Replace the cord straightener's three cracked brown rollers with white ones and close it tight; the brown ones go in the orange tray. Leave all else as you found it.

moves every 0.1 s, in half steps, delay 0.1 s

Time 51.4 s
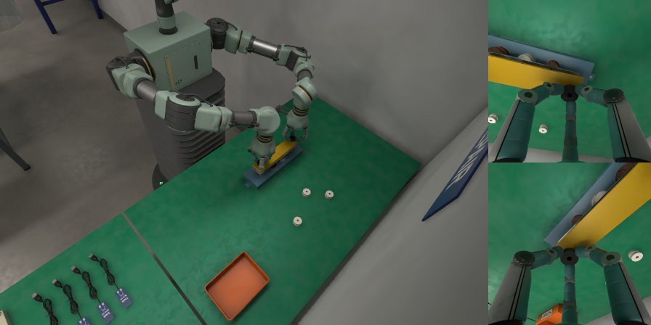C554 R527718408500600500584500446023t500480646i516509646m482511646e461636390 L563718442500600499504500600024t500519646i516490646m481492646e565669512

R496488501 L496480501
R496480501 L493466501500502500500
R496472501 L477448498500510500500
R493468501500502500500 L452440494500522500500
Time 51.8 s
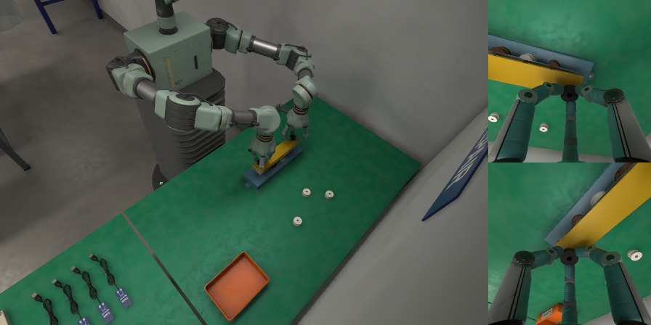C554 R527716408500600500584500446023t500480646i516509646m482511646e461635390 L562714442500600499505501600024t500519646i517490646m481491646e565667512

R475458498500508500500 L417452487502542499500t501491496i488506494m514505494
R452450494500518500500 L385468480502558499500t501493497i490505495m511504495
R415456486500532500500 L361486477502570499500t501493497
R385468480500546500500 L352494475500576500500t501493497
